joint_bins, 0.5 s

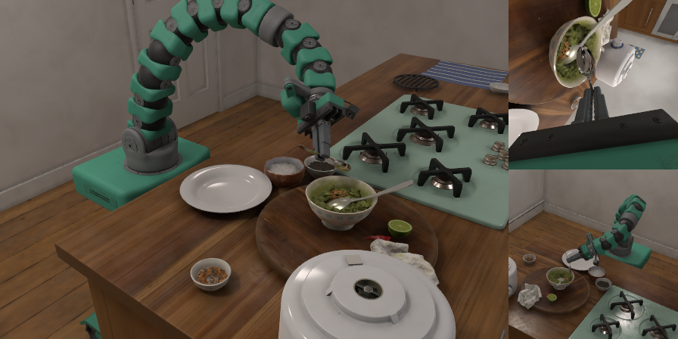R joints -1 8 -16 22 -35 17 149, 664 -54 1071, 50 -69 -52, 70 -3 71, 5. Torso joints 208. Camera 1066 -813 1509, -53 69 -49, 79 61 0

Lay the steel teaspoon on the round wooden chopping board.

111 131 159 119 151 143 114 0 128
